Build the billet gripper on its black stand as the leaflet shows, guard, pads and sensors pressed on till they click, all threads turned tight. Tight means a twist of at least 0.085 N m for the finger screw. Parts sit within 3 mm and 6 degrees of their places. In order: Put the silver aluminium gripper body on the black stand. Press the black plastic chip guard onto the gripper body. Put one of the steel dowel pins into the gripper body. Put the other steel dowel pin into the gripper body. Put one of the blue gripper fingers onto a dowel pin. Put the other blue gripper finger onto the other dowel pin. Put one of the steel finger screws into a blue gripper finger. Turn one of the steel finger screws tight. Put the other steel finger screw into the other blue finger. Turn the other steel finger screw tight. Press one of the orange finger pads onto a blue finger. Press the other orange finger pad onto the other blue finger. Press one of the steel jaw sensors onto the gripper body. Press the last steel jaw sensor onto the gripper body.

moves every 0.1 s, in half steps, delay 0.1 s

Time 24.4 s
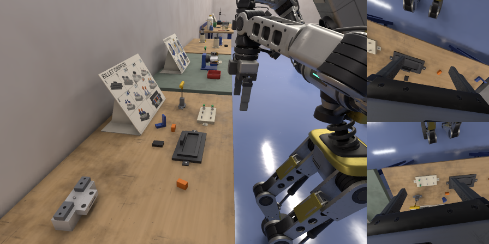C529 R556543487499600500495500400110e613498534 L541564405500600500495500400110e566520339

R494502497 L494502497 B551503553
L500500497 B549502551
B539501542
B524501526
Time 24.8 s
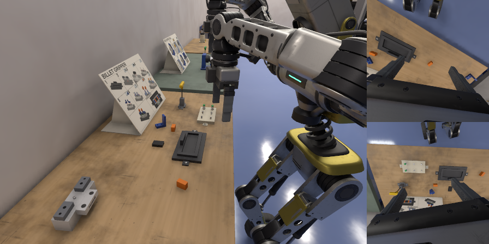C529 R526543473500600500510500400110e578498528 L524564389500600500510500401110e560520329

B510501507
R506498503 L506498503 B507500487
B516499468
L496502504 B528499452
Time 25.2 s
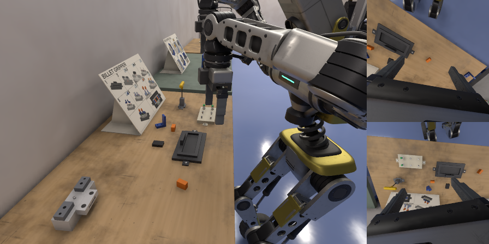C529 R521543472500600500510500401110e567498526 L519564388500600500510500401110e556520326

R494504503 B537498441
B541498436
L500498503 B541498436
B537498441
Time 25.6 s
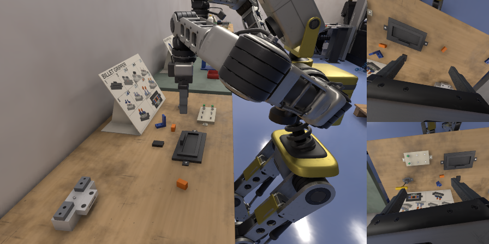C529 R514543488500600500492500400110e570498532 L497564405500600500493500400110e526520336

B531498451
B521499466
R501498499 B510500484
R502498496 L503498494
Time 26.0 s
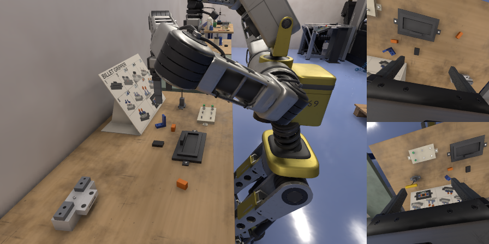C529 R511544500500600500479500402110e572498537 L483565420500600500480500402110e499520350

hold
L501500499
R499500501
hold
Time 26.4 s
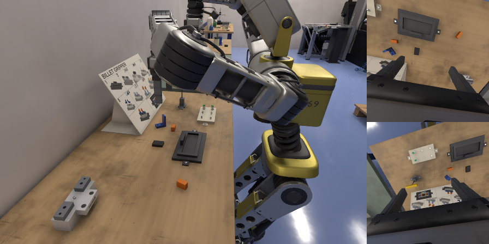C529 R511543499500600500480500402110e572498536 L483564419500600500480500402110e499520350

hold
hold
L488506487500490500500
L474514470500478500500
L456524451500466500500
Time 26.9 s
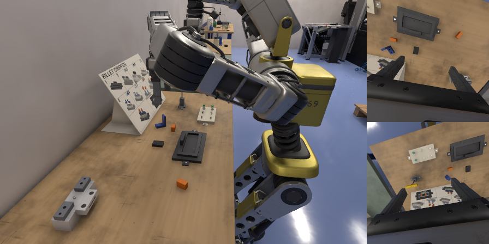C529 R511543499500600500480500402110e572498536 L482565418500600500485500401110e499520349

L444532438500454500482
L432540426500446500500
L427544420500440500500e514524459
L424544418500438500500
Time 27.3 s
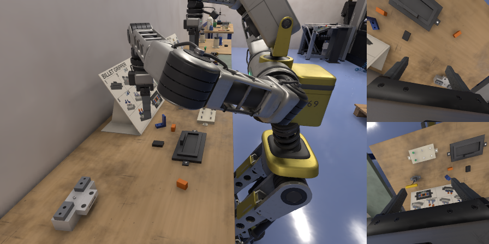C529 R511543499500600500480500402110e572498536 L469573404500600500520500402092e501526341

L424544418499440501500
L426548416499440501500
L427548418500438500500
L427548420500438500500
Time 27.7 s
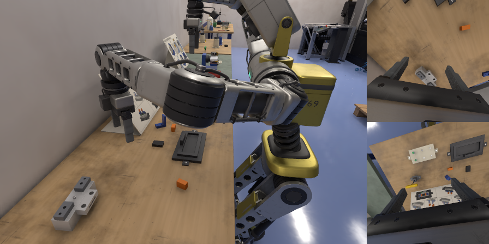C529 R511543499500600500479500402110e572498536 L453582386501600500561500421092e503531334

L427550420499440501500
L427554420499440501500e490520507
L428556425500440503500e484520515
L437556433500444503500
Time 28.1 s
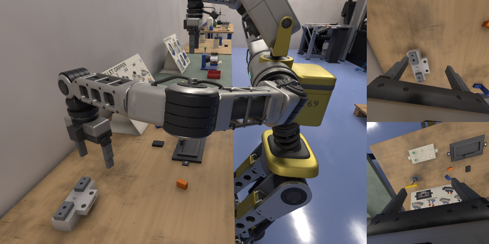C529 R511543499500600500479500402110e572498536 L438594368501600500590499456092e501537334

L446554444499452501500
L464546462500464500500
L479536481500476500500
L490518496500488503500
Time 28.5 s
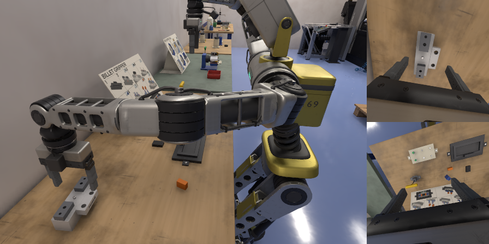C529 R511543499500600500479500402110e572498536 L428604357501600500599499488092e497542338

hold
hold
L500500500
L500502500
L501512501
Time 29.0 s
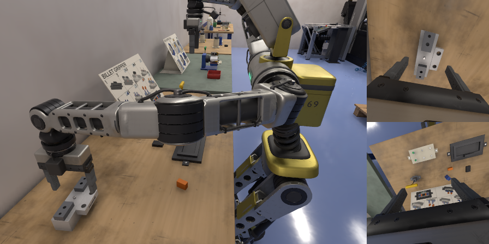C529 R511543499500600500480500402110e572498536 L427606357500600500600500491092e497543339

L501524501
L501534501
L501536501
L503532500499500499500
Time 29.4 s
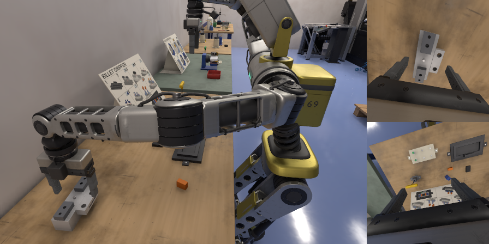C529 R511543499500600500480500402110e572498536 L428610357500600500600500491092e497545339

L500526500
L500516500
hold
hold
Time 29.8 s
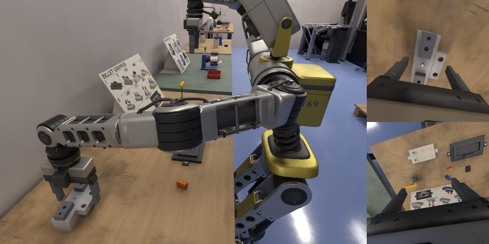C529 R511543499500600500479500402110e572498536 L428616357500600499600500491092e496548340

L500498500500502500460
L500498500500502500460
L500500500500500500460
L500500500500500500490
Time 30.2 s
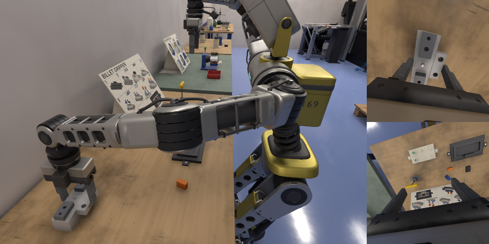C529 R511543499500600500479500402110e572498536 L428616357500600500599500490071e496548340

L500500500500500500490
L500500500500500500490
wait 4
L504482504
L514466512
L530450532
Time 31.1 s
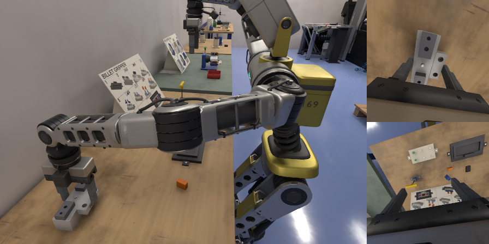C529 R511543499500600500479500402110e572498536 L429615358501600499599499490071e496547339

L551444551501502501500
L565450562
L572460564501502501500e523474472
L575468567501502501500e520472481
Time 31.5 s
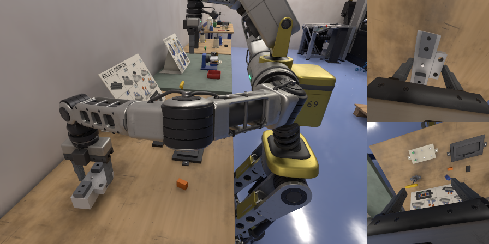C529 R511543499500600500480500402110e572498536 L440606368501600499599499489071e501542334

L575470570500504500500
L576472571
L576472571
L578476570501502501500
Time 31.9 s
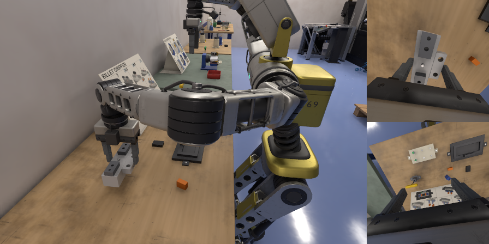C529 R511543499500600500479500402110e572498536 L456601383501600499599499487071e504537331

L576478571
L576478571501504499500
L576480571
L578482570500502500500e484476532
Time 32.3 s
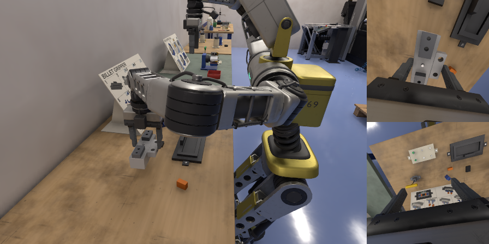C529 R511543499500600500479500402110e572498536 L472598398501600499599499485071e503535333

L576484571501502501500e482472539
L576486571501504501500e479474548
L578490570500504500500e476478556
L578492570e476478564
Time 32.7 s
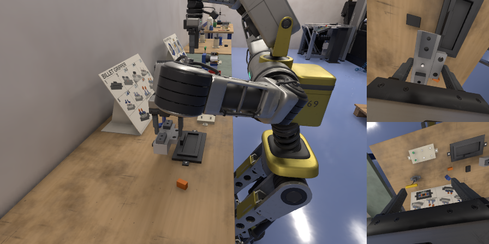C529 R511543499500600500480500402110e572498536 L488596413500600499599500483071e499530341

L578494570500502500500e477478572
L573500568e480482577
L566508561500502500500e483488577
L548516542e487498559
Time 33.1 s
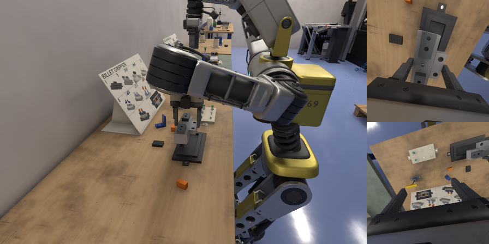C529 R511543499500600500479500402110e572498536 L504597428500600499598499482071e493526357

L528520523503502500500e492504535
L511512509e497504514
L503500503e500500503
Le501498501
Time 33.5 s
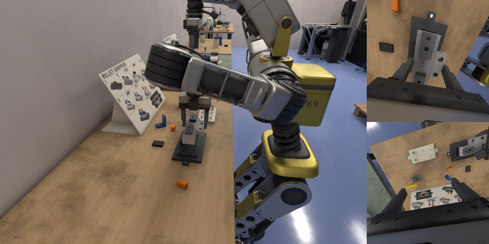C529 R511543499500600500480500402110e572498536 L510601432501600499598499481071e491526366

hold
L499496499
L497508500
L497518500
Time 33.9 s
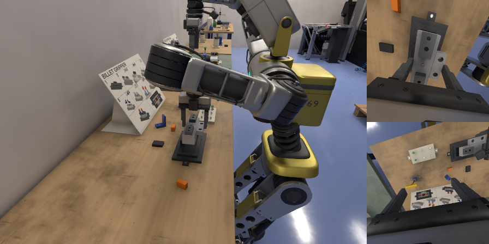C529 R511543499500600500479500402110e572498536 L510601432501600500598499481071e491527366

L499524501
L499524501
L500520500
L500516500
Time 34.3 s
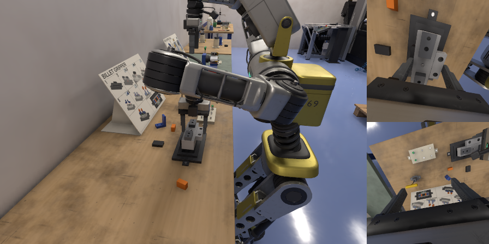C529 R511543499500600500479500402110e572498536 L509608432501600500598499481071e490530367

L500512500
L501510499
L500508500
L500508500
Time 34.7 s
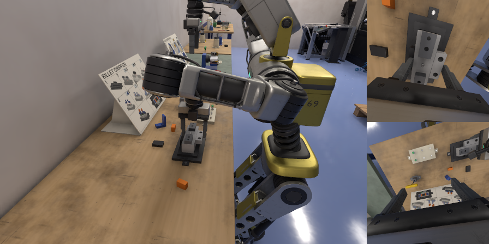C529 R511543499500600500479500402110e572498536 L509612432501600500598499481071e489532368

hold
L500496500
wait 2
L500500500500500500520
hold
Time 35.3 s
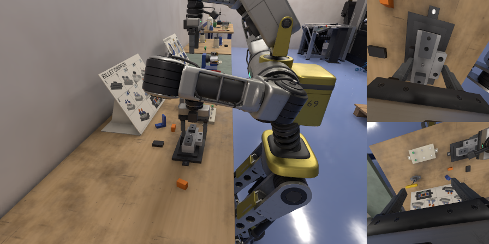C529 R511543499500600500479500402110e572498536 L509613432501600500598499481071e489533368

hold
hold
L501492499
L500474500e507480499
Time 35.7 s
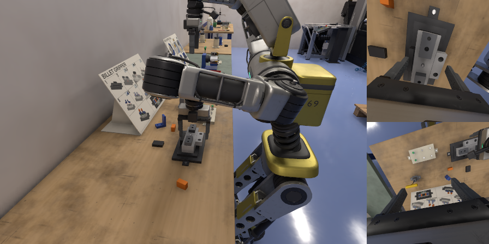C529 R511543499500600500480500402110e572497536 L509613432501600500598499481091e489533368

L493456501500488500500
L480448502500468500500
L463454502500448500500
L445468506499434499500
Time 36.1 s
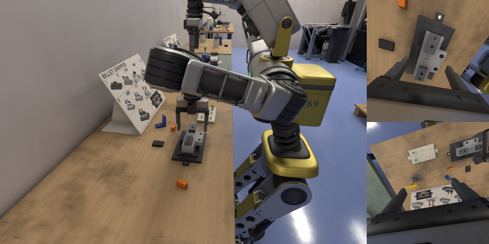C529 R511543499500600500479500402110e572498536 L506603433501600500600499496091e490528366

L430482508499430499460
L428496508499428501460
L426508507499428501460e500498508
L428516508500430500500
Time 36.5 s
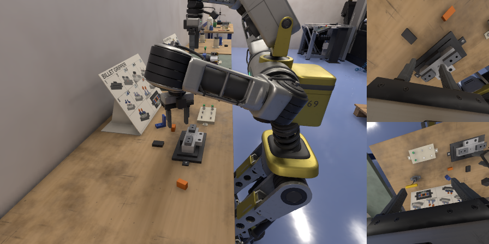C529 R511543499500600500479500402110e572498536 L492601434501600500588499547049e491527365

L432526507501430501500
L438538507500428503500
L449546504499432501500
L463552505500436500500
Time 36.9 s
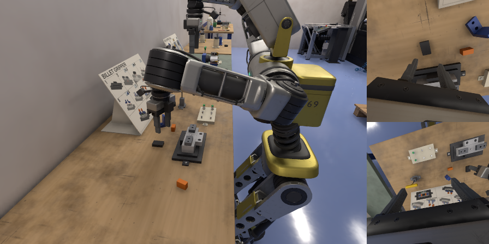C529 R511543499500600500480500402110e572498536 L478607436501600500552500585049e490529368

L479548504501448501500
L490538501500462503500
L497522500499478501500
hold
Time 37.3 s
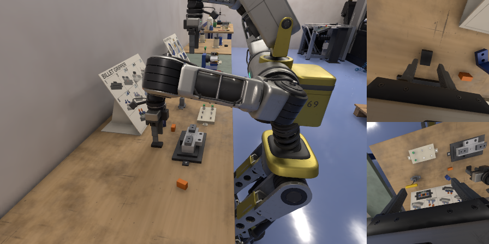C529 R511543499500600500480500402110e572498536 L474616436500600500520500598049e488534371

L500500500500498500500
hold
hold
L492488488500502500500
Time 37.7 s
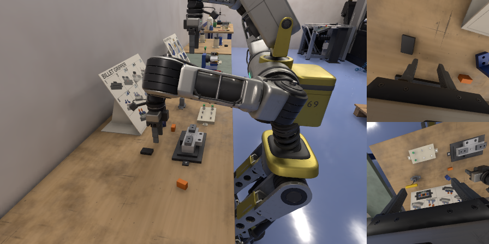C529 R511543499500600500480500402110e572498536 L474617436500600500517500598049e488534371

L481478474
L466484455501502501500
L458498444500504500500e507498458
L463512452
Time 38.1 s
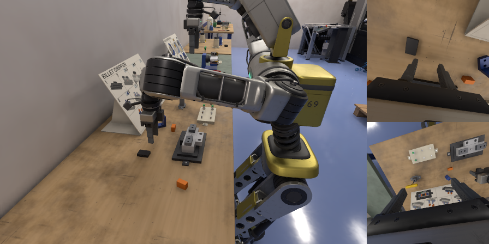C529 R511543499500600500479500402110e572498536 L468614429500600500519500598049e489533366

L475520471500502500500
L489516486
hold
hold
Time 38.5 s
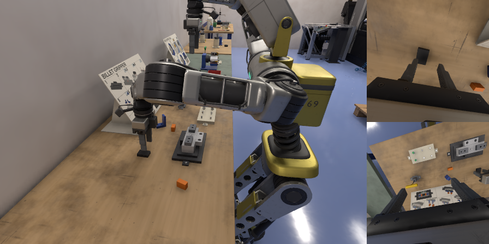C529 R511543499500600500479500402110e572498536 L464617423500600500520500598049e489535362

hold
L490512490500502500500
L484526480500504500500
L486536480
L492534488
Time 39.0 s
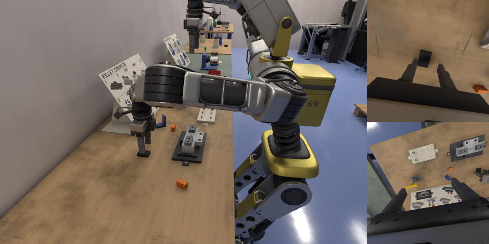C529 R511543499500600500479500402110e572498536 L462619421500600500522500598049e489537361

L496520496
L499506499
hold
L500500500500500500460
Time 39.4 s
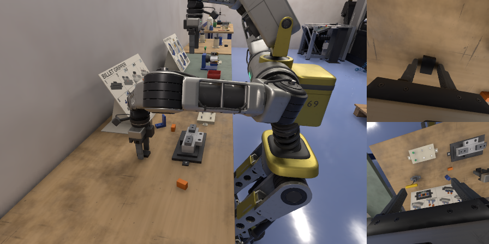C529 R511543499500600500479500402110e572498536 L461624420500600500522500598049e489539360

L500500500500500500460
L500500500500500500466
hold
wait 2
L503482500500510500500
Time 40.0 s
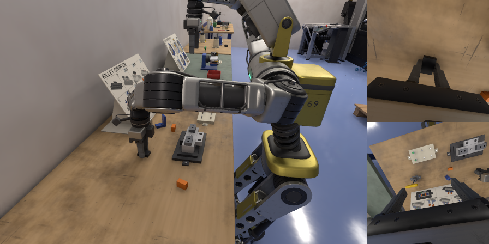C529 R511543499500600500479500402110e572498536 L461624420500600500522500598029e489539360

L508462503500522500500
L528448509500540500500
L552444514500560500500
L570446522500572500500
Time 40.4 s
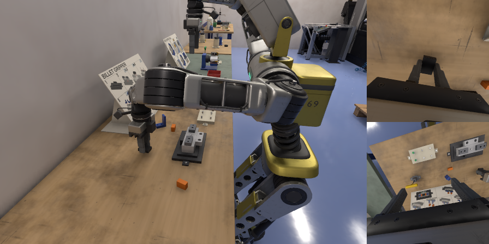C529 R511543499500600500480500402110e572498536 L464617420500600500538500593029e490536359

L580452523500576500500e510468499
L584458525499576499500e507470504
L587464525499576499500e504478510
L588470526500576500500e502482514
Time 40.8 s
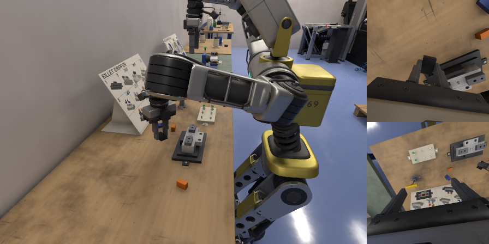C529 R511543499500600500480500402110e572498536 L480607425499600500581500559029e492529358

L588478526501576499500e501484521
L586490526499572499500
L577504523499566499500
L552520514500548500500
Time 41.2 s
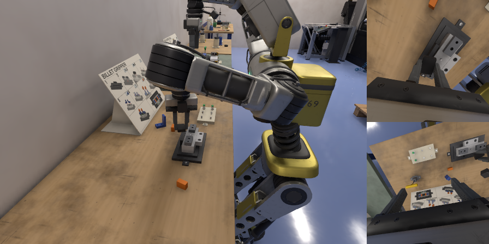C529 R511543499500600500480500402110e572498536 L499602431499600500600501507029e492526363

L525526506501530499500
L508520503501514499500
hold
L500500500
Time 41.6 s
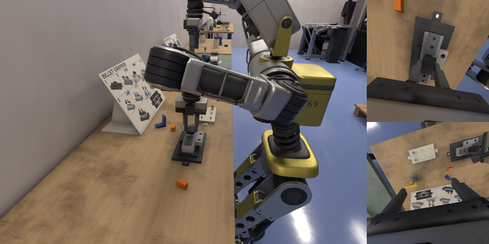C529 R511543499500600500480500402110e572498536 L506606433500600500598500481029e490528367

hold
hold
L499502499
hold
L499504499
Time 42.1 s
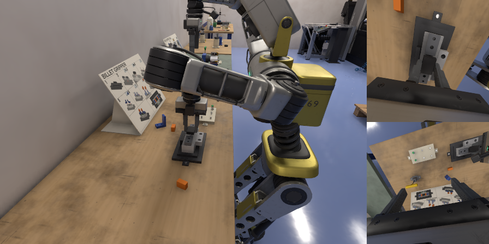C529 R511543499500600500479500402110e572498536 L506606433500600500598500481029e490528367

L500506500
L500510500
L500512500
L500512500
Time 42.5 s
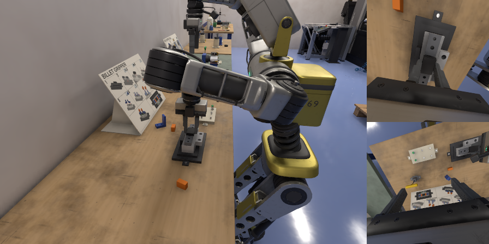C529 R511543499500600500479500402110e572498536 L506608433500600500598500481029e490529367

L500510500
L500510500
L500510500
L500508500
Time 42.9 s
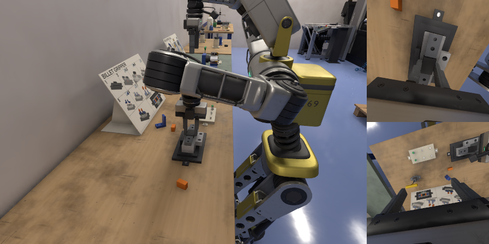C529 R511543499500600500479500402110e572498536 L506610433500600500598500481029e490530367

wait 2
L500508500
L500514500
L500520500
L500524500
